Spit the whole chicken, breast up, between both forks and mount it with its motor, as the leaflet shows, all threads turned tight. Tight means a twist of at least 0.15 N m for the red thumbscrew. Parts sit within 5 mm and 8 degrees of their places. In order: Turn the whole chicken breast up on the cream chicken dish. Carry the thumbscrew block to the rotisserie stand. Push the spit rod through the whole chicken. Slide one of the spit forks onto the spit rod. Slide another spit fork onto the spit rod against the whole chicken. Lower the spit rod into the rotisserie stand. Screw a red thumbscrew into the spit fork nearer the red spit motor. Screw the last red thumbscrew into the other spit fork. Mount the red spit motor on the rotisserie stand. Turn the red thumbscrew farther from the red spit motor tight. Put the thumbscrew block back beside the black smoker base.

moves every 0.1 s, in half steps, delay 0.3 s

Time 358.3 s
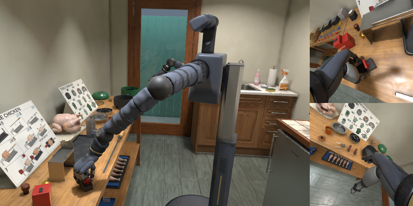C515 R506588696500600500402500521096t515488623i521606624m504606625r487607622l472604602e604568704 L431647455508599506585490552017t515475624i515431625m507455563r490457556l478458551e507542454

hold
L500498502t506462484
L500500502
hold
hold
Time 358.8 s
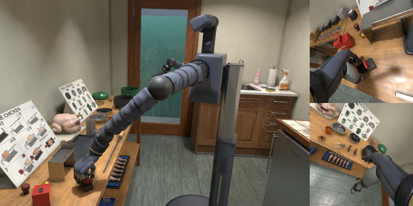C515 R506588696500600500402500521096t515488623i521606624m504606625r487607622l472604602e604568704 L431647455508599506585490552017t515475624i515431625m507455563r490457556l478458551e507542454

hold
L500502500t503470490i504529489
Lt501489498i501511498
Lt500501500i501499500
Lt500501499i501498500
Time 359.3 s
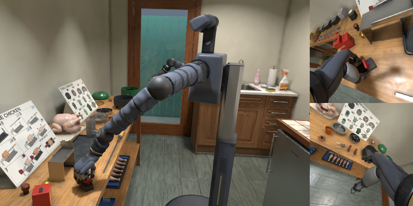C515 R506588696500600500402500521096t515488623i521606624m504606625r487607622l472604602e604568704 L431647455508600506585490552017t516475624i515431625m507455563r490457556l478458551e507542454

Lt500502499i501497500
Lt500503499i500496500
Lt499510500i500490500m500501505r500502504l500501504
Lt499508500i500493500m500502507l500501503
Lt499504500m500502507r500502507l501502506
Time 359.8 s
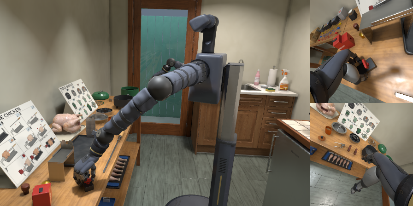C515 R506588697500600500402500521096t515488623i521606624m504606625r487607622l472604602e604568704 L431647455508600506585490552022t516479624i515428625m507455563r490457556l478458551e507542454

Lm500500506l500500503
Lm499499504r500500504l500500503
Lm499499503r500500503l500500502
Lr500500503
Lm500500501r500500504
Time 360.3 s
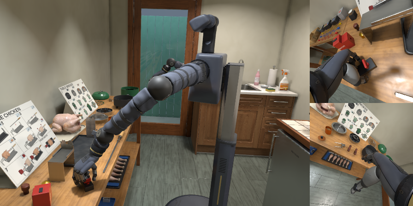C515 R506588697500600500402500521096t515488623i521606624m504606625r487607622l472604602e604568704 L431647455508600506585490552032t515486624i515421625m507457572r490460563l478460557e507542454

L500496500l501500501
L500480500
L500458500
L502436500r500500499l500501501
L502420500
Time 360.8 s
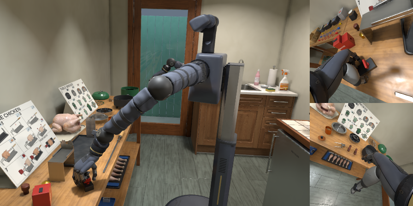C515 R506588697500600500402500521096t515488623i521606624m504606625r487607622l472604602e604568704 L431647455508600506585490552033t515486624i515421625m506457574r490460567l478460559e507542454

L502416500
L500420502500500500500r500500499
L500430502
L500446500
L500470500
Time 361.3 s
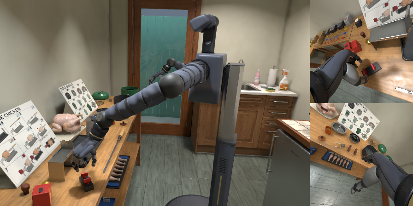C515 R506588697500600500402500521096t515488623i521606624m504606625r487607622l472604602e604568704 L432627455507600506585491552033t515486624i515421625m506457574r490460567l478461560e517538449

L498490500
L498498500
hold
hold
hold
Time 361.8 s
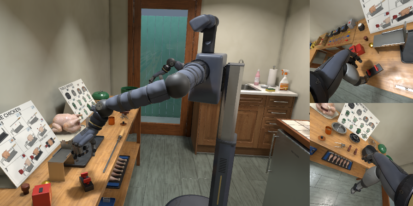C515 R506588697500600500402500521096t515488623i521606624m504606625r487607622l472604602e604568704 L431617455507600506585490552033t515486624i515421625m506457574r490460566l478461560e522537447

Lt500500501i500499501m500500501
Lt500506502i501492502m500499512
Lt500515501i504486501m499486534
Lt500521499i507479499m499463546
Lt500519497i506482497m501443536
Lt500512498i505489498m501458518
Lm501474502
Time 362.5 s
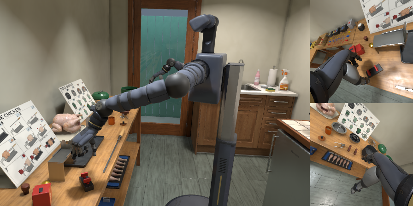C515 R506588697500600500402500521096t515488623i521606624m504606625r487607622l472604602e604568704 L431617455508600506585490552051t515496625i518409627m505451599r490460566l478461560e522537447

Li501497499m500488499
hold
hold
R487504469502498502500t500501500i500499500r500495500l500497502 L504502524500504500500t500492501i500511501m500510500
R472510439502494502500t500511503i500494502m500497501 L509504551500508502500t500489501i500512501m500512500
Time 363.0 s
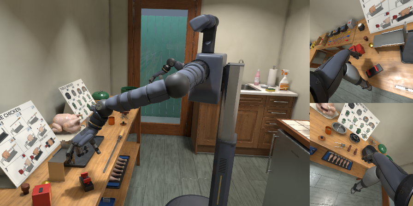C515 R506588697500600500402500521096t515488623i521606624m504606625r487607622l472604602e604568704 L431617455508600506585490552096t515512623i524394624m506395625r490460566l478461560e522537447

R460514420502492504500t500503501i500498501m500497500r500498500l500498501 L511508571502512504500t500486501i500513500m500512500
R455516410504490504500t500511502i500493502m500498500r500499500l500499501 L510508579502514504500t500487500i500511500m500512500
R454516404504490504500t500521502i500488502m500496500 L511508583502514502500t500487500i500512500m500512500
R454516406504492504500t500501500i500502500m500499500 L513508585502514502500t500487500i500512500m500512500
R456516406505492506500t500506501i500501500m500496500 L513508585502516504500t500488500i500512500m501512500
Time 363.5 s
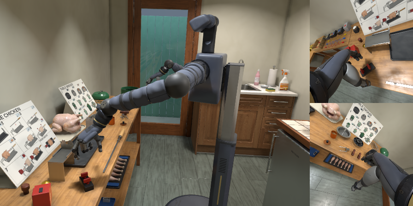C515 R499590683498600502401498516094t515494625i521602625m504604626r488603622l472601604e596573702 L434619467506600506588492546076t515499624i524408625m506407625r490460566l478461560e522537447

R456516406505490506500t500486498i500510498m500499500 L513508585502516504500t500490500i500512500m501512500
R456514406504490504500 L515508585502514502500t500491500i500512500m500512500
R454516406502490504500m500501500 L513508583502514502500t500491500i500505500m500507500
R454516406502490504500 L511508583504514502500t500492500i500505500m500505500
R454516406505492506500 L513508585504514502500t500497500m500504500
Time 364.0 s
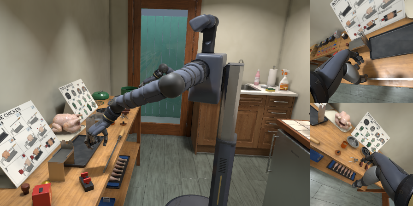C515 R486595657494600506400494507085t515499626i521598627m504600626r488602622l472601604e575585693 L437621490504600507594494533039t515481624i524428625m507427625r490460566l478461560e517538448

R456516406505492506500 L515508585502514504500i500501500m500501500e458502520
R456516406504490504500 L513508585502514504500t501493498i500504499m500505498r500500499l501499499e456502525
R456516406502490504500 L511506585502516504500t500498500i500501500m500501500r500500499l501500500e455506529
R456516406503490506500 L513508583502516502500t500495499i500503499m500503499l500500499e455506531
R454514406505490506500 L513506583502514502500t499502501i500499501m500499501r500500501l500500501
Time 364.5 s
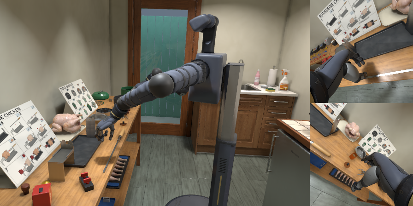C515 R472599632490599510401490498093t515493625i521599626m504601626r488602622l472601604e556591678 L441623514503600509598496520024t515473624i524434625m506434625r490460566l478461560e508539453

R456516406505490506500 L515508585502514504500i500499500l500500501
R456516406503490506500 L515510585502514504500l501500500
R456516408502492504500 L513512583502514504500t500501500m500499500
R457522410504492504500 L512522575502514502500e455516551
R459528416503492506500e464480447 L510536561502512502500
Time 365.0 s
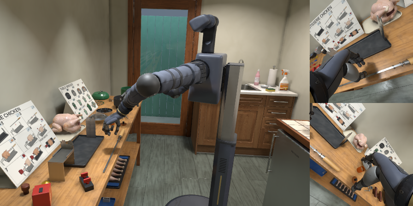C515 R459604606485598513402486488093t515493625i521599626m504601626r488602622l472601604e541592661 L445625537501599511600498506020t515471624i524435625m506436625r490460567l479461560e495541463

R472540439500494504500e470474479 L506544540
R485548467500496502500e480476502 L504546518
R495534488e493488507 L501528506500502500500
R500514498 L500510502
hold
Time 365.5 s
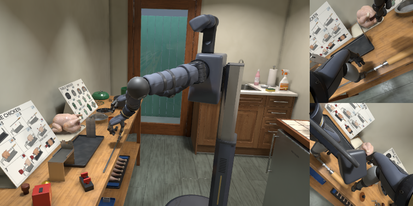C515 R448612585481597515403484481093t515493625i521600626m504601626r488602622l472601604e530588646 L448634553501599512600500497022t515472624i524435625m507435625r490460567l479461560e485547475

hold
hold
hold
R500524502 L500528500
R500548502 L500554500
R498554500 L500558500
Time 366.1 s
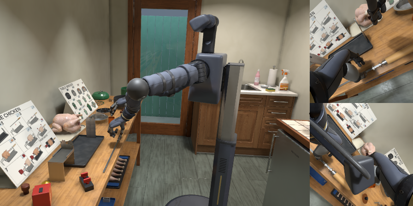C515 R448615584481597514403484481093t515493625i521600626m504601626r488602622l472601604e529586646 L448637553501599512600500496022t515472624i524435625m507435625r490460567l479461560e484549477

R498542500502500500500 L498546502
R500526500 L500526500
hold
L502502500
Le496498504
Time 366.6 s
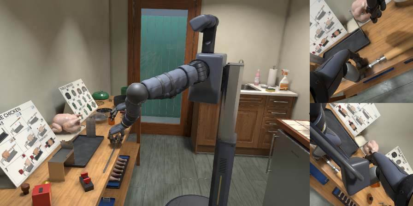C515 R448625585481597515403484481093t515493624i521600626m504601626r488602622l472601604e532590645 L448648553501599512600500496022t515472624i524435625m507435625r490460567l479461560e483555480

hold
hold
Lt500496500i500503500m500503500
Lt500495500i500504500m500504500
L500500500t500495500i500504500
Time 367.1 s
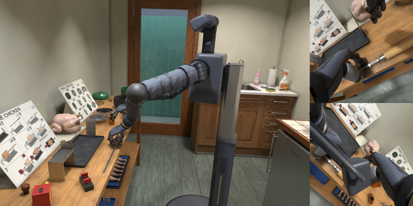C515 R448626585481597515403484481093t515493624i521600626m504601626r488602622l472601604e532590645 L448649553500599512600500496021t515472624i524435625m506435625r490460567l479461560e483555481

Lt500496500i500504500m500504500
L500500500t500496500i500504500m500504501
Lt500496500i500504500m500504501
Lt500501500i500504500m500504500
Lt500501500i500505500m500505500
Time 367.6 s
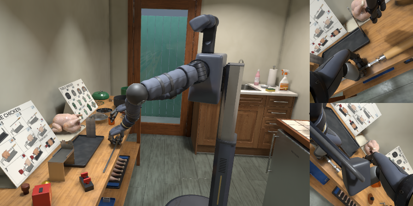C515 R448626585481597515403484481093t515493624i521600626m504601626r488602622l472601604e532590645 L448649553501599512600500496012t515466624i524440625m506439625r490460567l479461560e483555481

Li499500500m500503500
Lt501484495i498506497m499506497r500500498l500500499
Lt504469486i497512494m499511493r500500497l500500497
Lt506460478i497518491m498516489r500500497
Lt505463480m499517490r500500497l501500497
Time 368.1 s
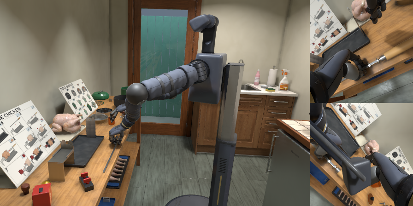C515 R448626585481597515403484481093t515493624i521600626m504601626r488602622l472601604e532590645 L447649553501599512600500496006t515466625i524445626m507445625r490460567l479461560e483555481

Lr500500497
Lm498517490r500500497l501499498
Li502519491r500500497l500500498
hold
Lr500499497l500500498
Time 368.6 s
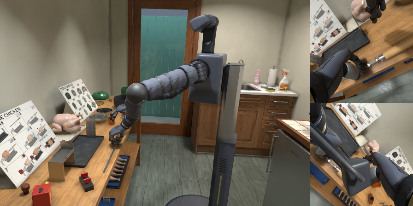C515 R448626585481597515403484481093t515493624i521600626m504601626r488602622l472601604e532590645 L448649554501599512600500496002t513462623i518445624m504445624r490460562l479461556e483555481

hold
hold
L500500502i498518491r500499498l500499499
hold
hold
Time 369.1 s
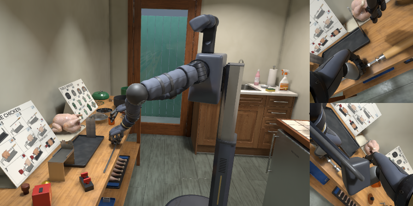C515 R448626585481597515403484481093t515493624i521600626m504601626r488602622l472601604e532590645 L448649553501599512600500496002t515462624i522445625m505445624r490459558l479460553e483555481

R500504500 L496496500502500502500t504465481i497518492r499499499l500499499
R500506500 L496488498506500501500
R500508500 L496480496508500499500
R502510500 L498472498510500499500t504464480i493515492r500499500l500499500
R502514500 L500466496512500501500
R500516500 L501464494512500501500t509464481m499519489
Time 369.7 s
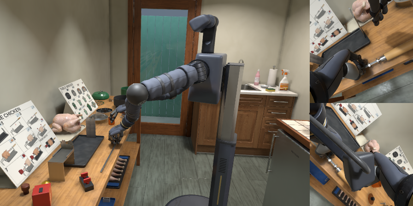C515 R447627585481597515403484481093t515493624i521600626m504601626r488602622l472601604e532590645 L447648553501599515600500496001t514462624i528447624m505445624r490458556l478459551e484555480

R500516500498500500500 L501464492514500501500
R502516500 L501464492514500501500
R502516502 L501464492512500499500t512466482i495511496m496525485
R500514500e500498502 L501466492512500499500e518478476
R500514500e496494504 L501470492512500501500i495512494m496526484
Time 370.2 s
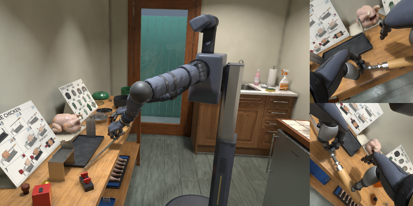C515 R447631584481597514403484481093t515492624i521600626m504601626r488602622l472601604e533591644 L447639552501596526600500496000t510459622i525450622m509442626r490457556l478458551e488551472

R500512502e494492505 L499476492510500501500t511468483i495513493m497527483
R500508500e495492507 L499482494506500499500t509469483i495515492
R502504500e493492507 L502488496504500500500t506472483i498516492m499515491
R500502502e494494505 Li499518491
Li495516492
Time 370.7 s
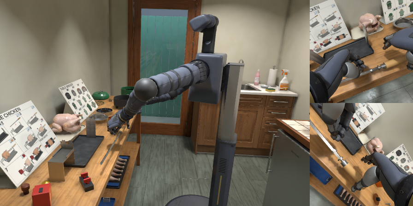C515 R447635585481597514403484481093t515492624i521600626m504601626r488602622l472601604e533591645 L447631550501593536600501496000t514452621i519447624m505449623r490457556l478458551e493547466

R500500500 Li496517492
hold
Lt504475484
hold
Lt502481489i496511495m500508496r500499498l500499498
